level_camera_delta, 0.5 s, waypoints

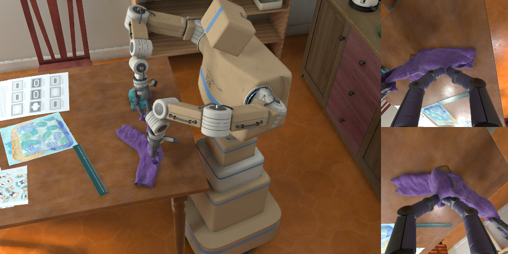R -183 1347 1374, 6 96 -25, 72 -22 -65, 0, tips 0 -16 144, 0 0 145. L -128 1346 1173, -9 96 25, -17 24 -96, 0, tips 0 10 146, 0 -6 147. Base. Camera 2265, 1 72 70, 100 -1 0

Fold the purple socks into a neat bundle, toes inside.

R522521506499500498500t500528484i500462468 L523522507501500499500t500467479i500543465 B500500500
